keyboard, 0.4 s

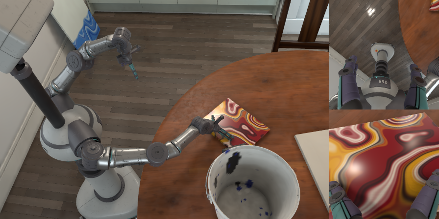R 162 1169 704, 64 69 33, 50 -4 -87, 83, tips 0 -73 79, 8 73 80, -8 74 79. L -224 883 826, 0 100 0, 59 0 -81, 83, tips 0 50 96, 8 -49 97, -8 -49 97. Camera 1180, -8 82 57, 100 9 0

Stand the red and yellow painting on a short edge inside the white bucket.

R> a47 w24 q6
